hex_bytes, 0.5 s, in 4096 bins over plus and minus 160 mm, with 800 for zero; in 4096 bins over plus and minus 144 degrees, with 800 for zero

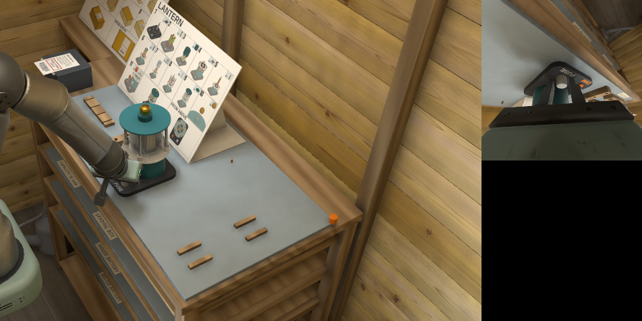R -206 1056 1099, 9 83 54, -99 0 16, 30. Camera 1100, 5 66 75, 100 -8 0

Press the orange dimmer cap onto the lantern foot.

7748036B17FF806800B44
